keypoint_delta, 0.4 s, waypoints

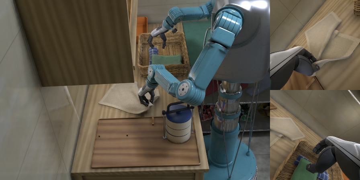R 56 1033 1668, 0 100 0, -98 0 19, 48, tips 15 15 124, 21 78 125, 4 78 125. L -3 1157 1315, 30 95 -5, 94 -31 -15, 0, tips 15 -44 122, 21 -55 125, 3 -53 123. Base. Camera 1221, -5 63 78, 100 7 0

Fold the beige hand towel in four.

R500500500505500499496500501t500500500i500500500m500500500 L494499539499500491500500494t504469482i498523488m501509496 B499499542
